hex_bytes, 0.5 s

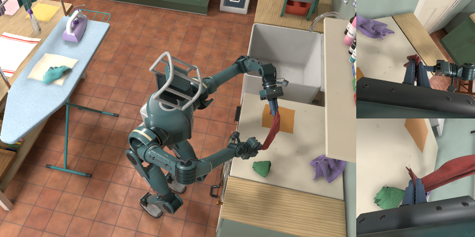R 422 1482 971, 73 53 43, 44 -84 30, 4. L 477 1316 1062, 21 65 -73, -86 -24 -46, 6. Base. Camera 2458, 0 79 61, 100 0 0

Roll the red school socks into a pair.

7FB7BC87E7F9850C59FF873D79784A7887FF724EF9800800800
